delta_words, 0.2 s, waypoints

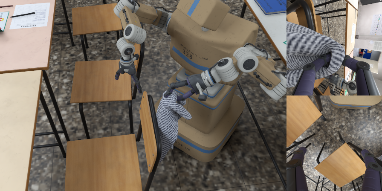R -88 1090 1040, 0 100 0, 79 0 -61, 126, tips 0 -74 146, 0 74 147. L 87 881 771, -85 52 -8, -51 -86 -6, 1, tips 0 13 145, 0 -5 143. Camera 1800, -1 75 66, 100 1 0

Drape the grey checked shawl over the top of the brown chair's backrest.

R right 0 L left 34 up 4 near 4 ccw 1 tipleft 1 close 1t500477488i500525485
